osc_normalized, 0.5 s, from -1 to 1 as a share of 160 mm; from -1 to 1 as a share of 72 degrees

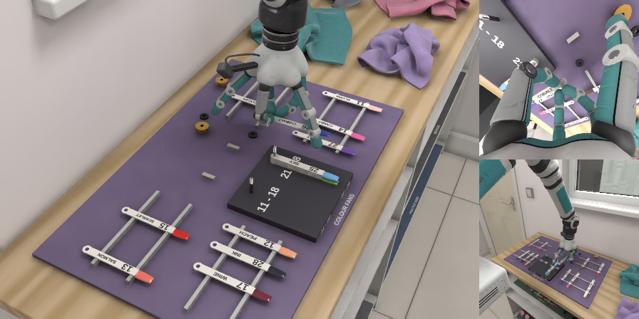R 574 -93 74, 1 8 -100, -8 -99 -8, 11, tips 0 -13 133, 98 -32 141, 7 11 133, -8 12 132, -98 -31 140. Base. Camera 301 686 713, 30 -68 -67, -92 -40 1

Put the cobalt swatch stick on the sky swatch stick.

[-0.194, 0.275, -0.045, 0.022, -0.001, -0.001, 1.00, 0.000, 0.000, 0.000, 0.000, 0.000, 0.000, 0.000, 0.000, 0.000, 0.000, 0.000, 0.000, 0.000, 0.000, 0.000, 0.000, 0.000, 0.000]
